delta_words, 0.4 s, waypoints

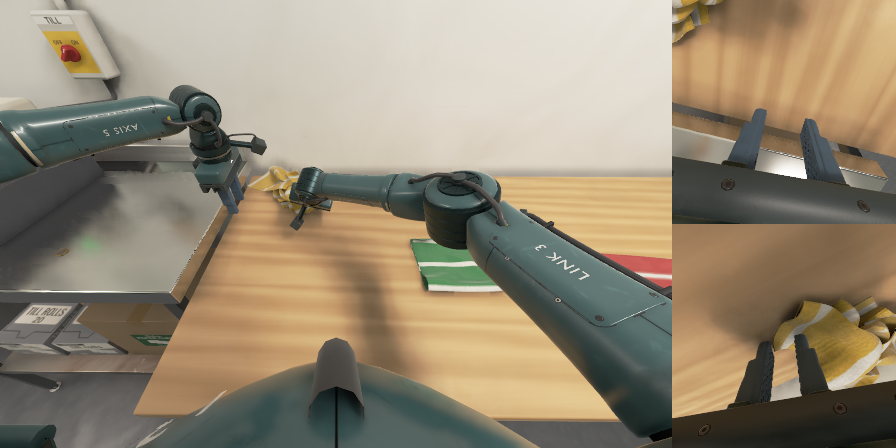R -72 443 560, -9 77 64, -97 -20 10, 22. L -234 332 431, 0 100 9, -1 9 -100, 35. Base. Head 0 43. Camera 1282, 0 68 73, 100 0 0

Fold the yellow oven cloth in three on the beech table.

R left 5 down 2 away 1 tipaway 0 close 4 L right 0 B500500500
